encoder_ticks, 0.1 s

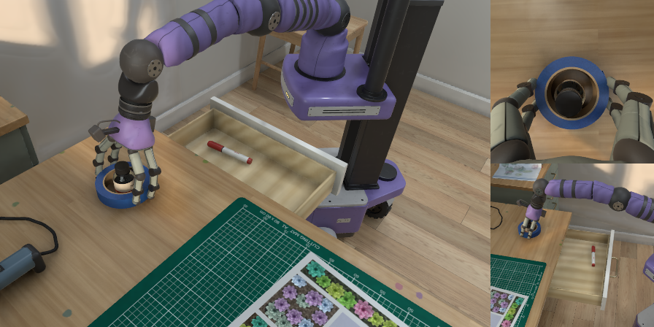R joints -45 68 -4 28 4 67 89, 607 535 761, 22 22 -95, 70 -71 0, 102, tips 19 -60 148, 18 58 148, -18 59 148, -18 -60 147. Torso joints 339. Camera 463 1177 1373, -12 -74 -66, -99 11 6
1532,2816,1998,2368,2098,2805,3057,102,19,-60,148,18,58,148,-18,59,148,-18,-60,147,339

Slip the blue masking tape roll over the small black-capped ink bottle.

1530,2820,1998,2361,2098,2809,3057,109,19,-65,148,18,62,148,-18,64,148,-18,-64,147,339
